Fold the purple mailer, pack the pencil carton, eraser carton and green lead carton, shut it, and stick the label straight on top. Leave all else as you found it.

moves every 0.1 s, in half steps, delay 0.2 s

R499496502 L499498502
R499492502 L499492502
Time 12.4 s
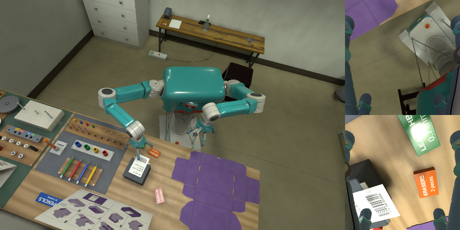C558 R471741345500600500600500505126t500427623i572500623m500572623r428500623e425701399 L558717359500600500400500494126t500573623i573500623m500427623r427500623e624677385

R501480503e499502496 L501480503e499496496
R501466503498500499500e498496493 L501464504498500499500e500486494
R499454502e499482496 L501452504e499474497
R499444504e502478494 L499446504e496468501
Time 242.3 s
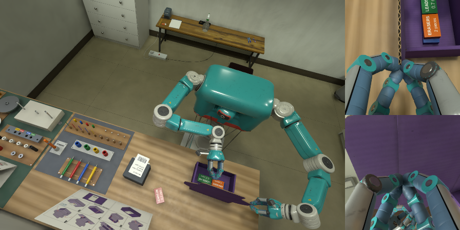C558 R568709296494539408579558519001t500493623i507500623m500507623r493500624e503685367 L614724268433571523478452585000t500505623i511500620m500495623r494500624e697698310

hold
hold
Li486501492
hold
Rt500503498 L499496504
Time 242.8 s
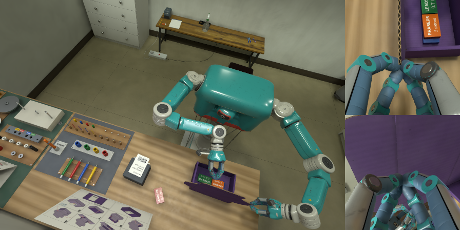C558 R568709296494543410580556522001t500493623i507500623m500507623r493500624e503685367 L614724268433571523478452585000t500505623i511500620m500495623r494500624e697698310

R501498504
hold
Rr505500497 L501496503
Lt500480485i486501491
hold
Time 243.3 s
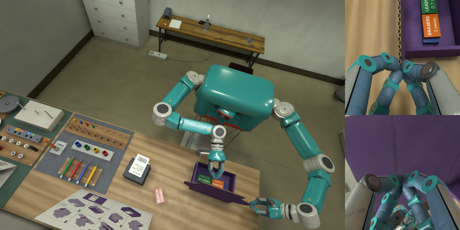C558 R568709296494543410580556522001t500493623i507500623m500507623r493500623e503685367 L614723268433571523478452585000t500504623i511500620m500495623r494500624e697698310

Rt500498499i500500498m500501498r499500498
Rt500489500i510500500m500511500r489500500 Li486501492
Rt500483500i516500500m500517500r482500500 Li486501492
Ri515500501 Li486501492
Rr490500500
Rt500498500i504500500r496500500
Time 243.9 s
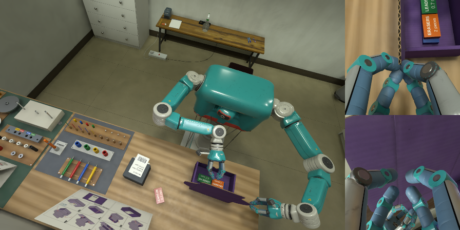C558 R568709296494543410580556522029t500478623i519500623m500520623r479500623e503685367 L614723268433571523478452585000t500504623i511500620m500495623r494500624e697698310

Rm500501500r499500500
Rr501500500
Rt500501500
Rm500499500
hold
Rt500501500i499500500m500499500r501500500
Li486501492
Li486501492
Li486501492
R501494504 Li486501492
R499482521505500498500 Li486501492
R495470537513500494500 Li486501492
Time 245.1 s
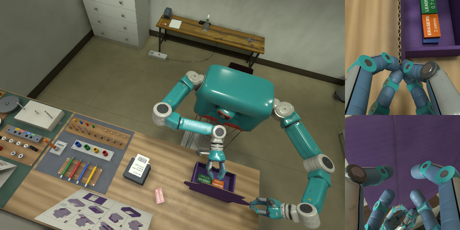C558 R568709296494543410580556522032t500477622i522500623m500523623r477500623e503685367 L614723268433571523478452585000t500504623i511500620m500495623r494500624e697698310

R477470536525494483500 Li486501492
R456476529535488472500 Lt500482487i483500488
R439484521541486463500
R435490515541484462500
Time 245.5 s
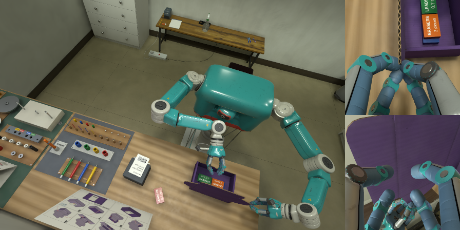C558 R565705302501555416584545531032t500477622i522500623m500523623r477500623e495681373 L614723268433571523478452585000t500504623i512500620m500495623r494500624e697698310

R437492511542484460500 Li484500489
R435492509542484460500
R431498503542482460500
R431508492541482462500
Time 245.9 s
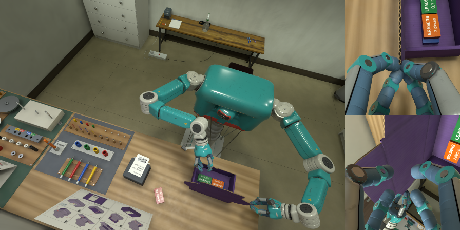C558 R552703306529573438587507548032t500477622i522500623m500523623r477500623e483684385 L614723268433571523478452585000t500505623i511500620m500496623r494500624e697698310

R427522472541484463500
R431536456535486466500
R455548454526488473500
R482554462519492481500
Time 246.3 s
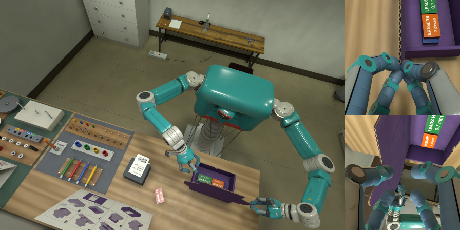C558 R537707303557575465577467555032t500477622i522500623m500523623r477500623e483692384 L614723268433571523478452585000t500505623i511500620m500496623r494500624e697698310

R499534478510496491500
R501512492
hold
hold
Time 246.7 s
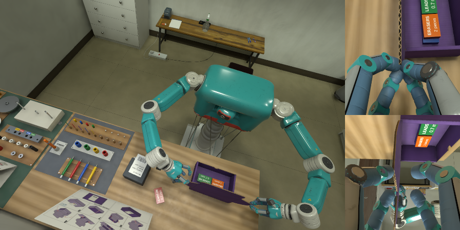C558 R533716296568570478569451554032t500477622i522500623m500523623r477500623e489697378 L614724268433571523478452585000t500505623i511500620m500496623r494500624e697698310

hold
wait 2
R499494502
hold
hold
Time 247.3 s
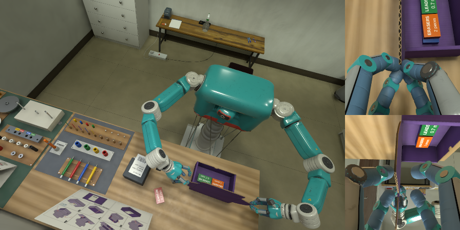C558 R533716296567571477569452554032t500477622i522500623m500523623r477500623e489697378 L614723268433571523478452585000t500505623i511500620m500496623r494500624e697698310

hold
R472480501502496501500t500494500i506500500m500506500r494500500 Lt500489493i491500495m500515490r517500490
R450458503505492504500 Lt500499499i499500499m500502499r502500499
R480434508502496513500 Lt500501500i501500500m500499500r499500500
R528420512500504525500m500502500e506434500 Lt500502500i502500500m500497500r498500500
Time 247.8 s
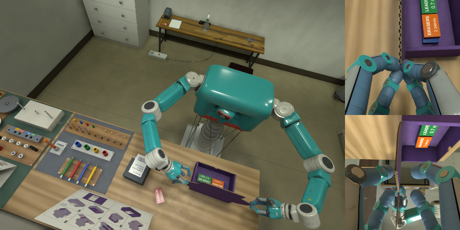C558 R528713296567571479568451555038t500474623i525500623m500525623r475500623e490694376 L614723268433571523478452585000t500505623i511500620m500495623r493500624e697698310

R555416511497510533500 Lt500503500i503500500m500496500r498500499
R566420504497512533500 Lt500509500i508500501m500491500r493500499
R576434489497512533500 L492496504502502501500t500512499i514500502m500489500r491500499
R584450473496512535500 L485498505503504499500t500509499i511500502
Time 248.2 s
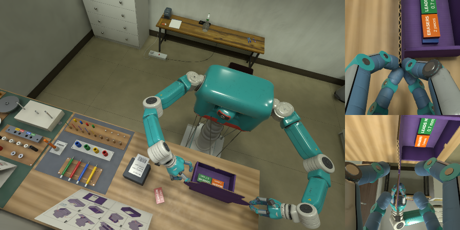C558 R534698298552582477578465552044t500471622i528500623m500529623r471500623e494679375 L614723268433571523478452585003t500509623i515500620m500492623r490500624e697698310

R588462461494512534500 L483498507503506499500t500504500i505500502
R585470458495512532500 L483496505503504499500i499500501
R572492466497510527500 L490496505i496500501
R553512476498506518500 Li494500500m500499500
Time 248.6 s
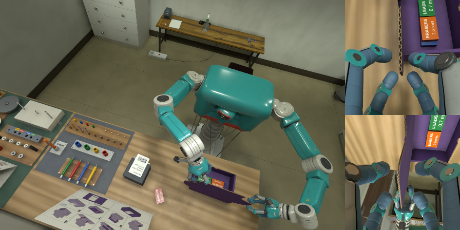C558 R551688291528592471588487545044t500471622i528500623m500529623r471500623e513667366 L611723269434571526480451585023t500519623i526500623m500482623r482500623e693698309

R526514488497504509500 L499498502500502500500i494500500
R508504496 Li496500500
R501498503500500500500 L501496503500500500500
R501498503 L501496503
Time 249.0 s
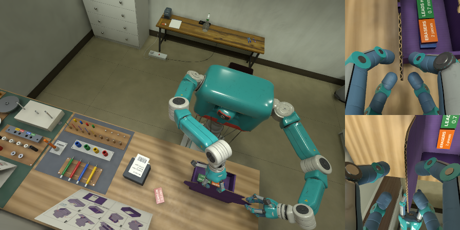C558 R560690286516594469591498541044t500471622i528500623m500529623r471500623e522666363 L610723269435571527481450584024t500519623i520500623m500481623r481500624e693698309

hold
R499500502t500503500i496500500m500496500r503500500e497494501 Lt500496500i496500500m500504500r505500500
R499514504i495500500r504500500 Lt500495500i495500500m500505500r506500500
R500526506t500503500m500495500r504500500 Lt500495500i495500500r506500500
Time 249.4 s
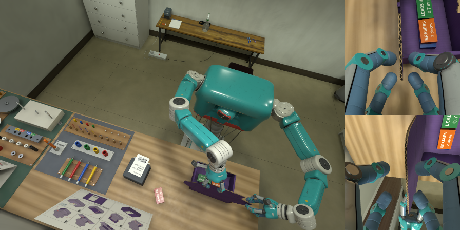C558 R560690286516594469591498541044t500471622i528500623m500529623r471500623e522665363 L610723269435571527481450584024t500519623i519500623m500481623r481500624e693698309

R501534504t500503501i496500500m500495500r504500500 Lt500495500i494500500m500505500r506500499
R501532504t500503501r504500500 Lt500495500i494500500m500505500r506500499
R502532505t500500501i499500500m500499500r501500500 Lt500495500i494500500m500505500r506500500
R501526504t500506498i490500497m500490497r510500497 Lt500495500i494500499m500505500r505500500
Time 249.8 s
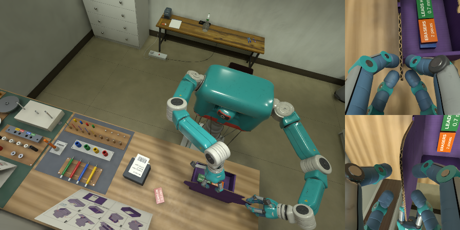C558 R560696286516594469591498541034t500475623i523500623m500523623r476500623e518669363 L610723269435571527481450584012t500512623i513500624m500487623r488500623e693698309

R501516503t500501500i499500500m500499500r501500500 Lt500495500i499500499m500506500r500500499
Rt500506497i493500497m500493497r507500497 Lt500494496i489500494m500509495r509500494
Rt500499500i504500501m500504501r497500501 Lt500485489i476500484m500522484r523500484
Lt500477482i466500472m500532472r533500473
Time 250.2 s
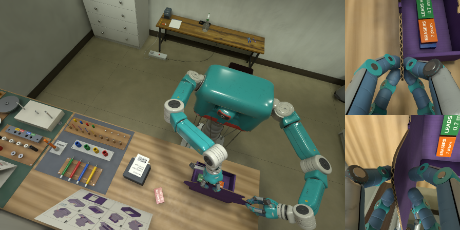C558 R560701286516594469591498541026t500479623i518500622m500518622r481500622e516671363 L610723269435571527481450584005t500508624i511500624m500490625r490500624e693698309

Rt500498502r496500502 Lt500476481i466500470m500532471r533500471
Rt500499501 Lt500477482
hold
Rt500505500i496500500m500496500r504500500
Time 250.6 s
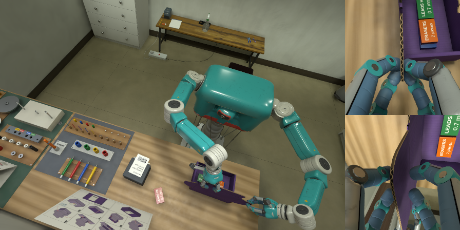C558 R560701286516594469591498541029t500478623i521500623m500521623r479500623e517671363 L610723269435571527480450584001t500507622i508500623m500492622r493500622e693698309

hold
Rt500505500i496500500r505500500
Rt500505500i496500500m500496500r505500500
Rt500505500i496500500m500496500r505500500
Rt500505500i496500500m500496500r505500500
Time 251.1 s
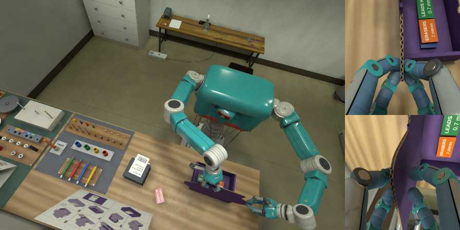C558 R560701286516594469591498541021t500484623i518500623m500518623r483500623e517671363 L610723269435571527480450584001t500507622i508500623m500492622r493500622e693698309

Rt500505500i495500500m500496500r505500500
Rt500505500i495500500m500496500r505500500
Ri495500500m500496500r505500500
Rt500499500i495500500m500495500r505500500
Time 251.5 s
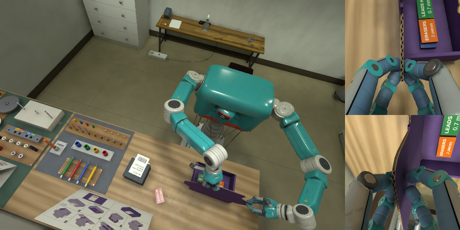C558 R560701286516594469591498541011t500489624i513500623m500513623r488500623e517671363 L610723269435571527481450584001t500507622i508500623m500492622r493500622e693698309

Ri499500500m500495500
Rt500507497i493500496m500494497r507500496
Rt500518490i480500486m500481487r521500485
Rt500525483i469500474m500470474r532500472
R499496502t500525481i466500470m500467470r534500469
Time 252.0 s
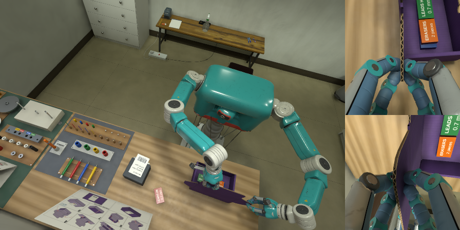C558 R560701286516594469591498541005t500491623i510500623m500510623r491500624e517671363 L610723269435571527481450584001t500507622i508500623m500492622r493500622e693698309

Rt500522484i470500475m500469474r530500475
Rt500524482i468500472m500467470r532500472
hold
hold
